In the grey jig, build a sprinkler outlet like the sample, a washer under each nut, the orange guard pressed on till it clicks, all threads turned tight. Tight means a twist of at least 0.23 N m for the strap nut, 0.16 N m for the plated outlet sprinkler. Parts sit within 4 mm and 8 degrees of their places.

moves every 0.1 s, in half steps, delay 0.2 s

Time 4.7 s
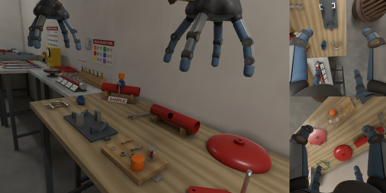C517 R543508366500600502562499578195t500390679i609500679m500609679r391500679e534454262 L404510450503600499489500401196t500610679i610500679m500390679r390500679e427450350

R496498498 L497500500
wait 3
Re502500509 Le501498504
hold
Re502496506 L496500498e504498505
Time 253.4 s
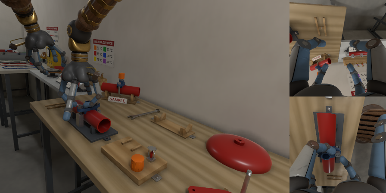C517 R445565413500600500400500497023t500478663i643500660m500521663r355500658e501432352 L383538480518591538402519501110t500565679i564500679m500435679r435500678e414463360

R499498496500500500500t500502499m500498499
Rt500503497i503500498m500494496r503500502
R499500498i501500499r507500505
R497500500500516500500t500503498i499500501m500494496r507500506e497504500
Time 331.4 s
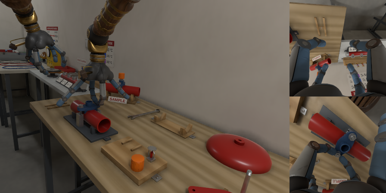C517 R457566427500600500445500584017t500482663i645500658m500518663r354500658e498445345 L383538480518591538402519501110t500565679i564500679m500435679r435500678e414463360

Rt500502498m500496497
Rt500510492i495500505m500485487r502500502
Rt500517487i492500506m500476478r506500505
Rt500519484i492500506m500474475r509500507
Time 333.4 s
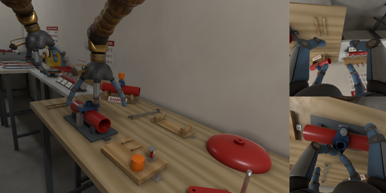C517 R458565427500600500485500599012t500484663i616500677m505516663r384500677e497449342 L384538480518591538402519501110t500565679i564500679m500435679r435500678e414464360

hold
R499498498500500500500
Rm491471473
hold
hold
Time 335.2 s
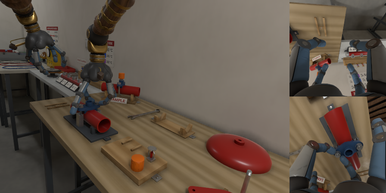C517 R458566427500600500406500534024t500478664i633500667m501522663r364500665e499439350 L383538480518591538402519501110t500565679i564500679m500435679r435500678e414464360

Ri504500497
hold
Rr499500499
hold
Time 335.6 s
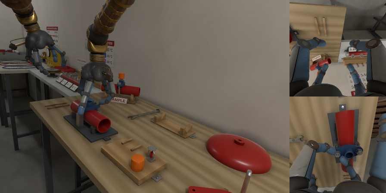C517 R458566427500600500401500514024t500478663i645500658m500522663r355500659e499437351 L383538480518591538402519501110t500565679i564500679m500435679r435500678e414464360

hold
R502470496t500498500m500502499e511480502
R508446487500502500500t500492500m500508499e528464491
R537458457500508500500e546470458
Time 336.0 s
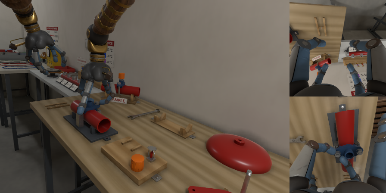C517 R457565427500600500401500514024t500478663i646500658m500522663r354500658e499437351 L383538480518591538402519501110t500565679i564500679m500435679r435500678e414464360

R565484423500514500500e554484426
R581494405500518500500e557488409
R585498403498522501500e552488403
R584498406498522501500e546486402
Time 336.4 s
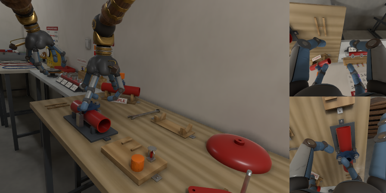C517 R468558415501600500402501522039t500471663i646500658m500529662r354500658e509431342 L383538481518591538402519501110t500565679i564500679m500435679r435500678e414464360

R581498405500522500500e541484401
R580498407500522500500e533484405
R581498408497522500500e527482407
R581500405497522500500e521482409
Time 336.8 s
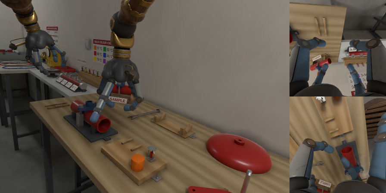C517 R487558394500600501408500539039t500470663i646500658m500529662r354500658e520427319 L384538480518591538402519501110t500565679i564500679m500435679r435500678e414464360

R580500407500522500500e517480409
R579502409500518500500
R569508420497512500500
R546522448497508500500e491520449
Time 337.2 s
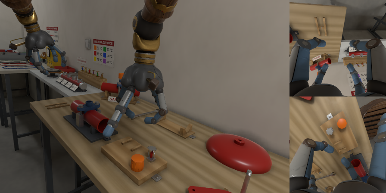C517 R506558373500600500416500554039t500470663i646500658m500529662r354500658e525423296 L384537480518591538402519501110t500565679i564500679m500435679r435500678e414464360

R520532477e481546465
R502528493e484538489
R497516500
R497508502
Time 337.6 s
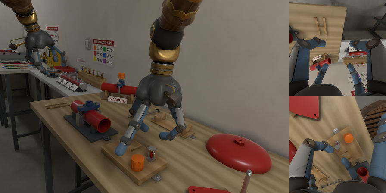C517 R515563363499600500418500558039t500470663i646500658m500529662r354500658e524426283 L384537480518591538402519501110t500565679i564500679m500435679r435500678e414464360

hold
R497500500
hold
hold
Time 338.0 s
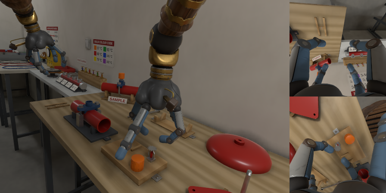C517 R515565363500600499418500558039t500470663i646500658m500529662r354500658e523428283 L384538480518591538402519501110t500565679i564500679m500435679r435500678e414464360

hold
hold
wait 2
R496498501
hold
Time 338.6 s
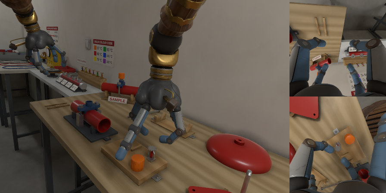C517 R515565363500600499418500557039t500470663i646500658m500529662r354500658e523429283 L384538480518591538402519501110t500565679i564500679m500435679r435500678e414464360

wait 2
R497514500
R499530498502502499500
R496532498e486532501
R498524497e485532496
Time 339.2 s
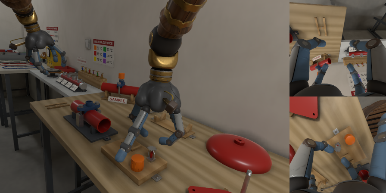C517 R515568363500600500418500558039t500470663i646500658m500529662r354500658e522430284 L384538480518591538402519501110t500565679i564500679m500435679r435500678e414464360

R497516500e484532495
R498512501e485528494
R496508501
R497504500
